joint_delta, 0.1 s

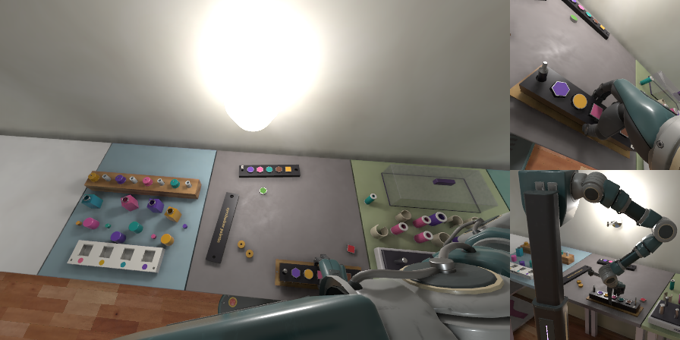R joints 22 61 -119 114 -38 -75 137, 151 -242 34, 0 0 -100, 97 -24 0, 50, tips 16 12 124, 24 77 125, 6 77 125, -10 43 56, -22 42 51. Torso joints 897. Base. Camera 118 -17 823, 52 -9 -85, -17 -99 0

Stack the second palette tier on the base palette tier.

R501500499498498505499502t500499500i500502500m500502500r500499500l500500500 B500500500
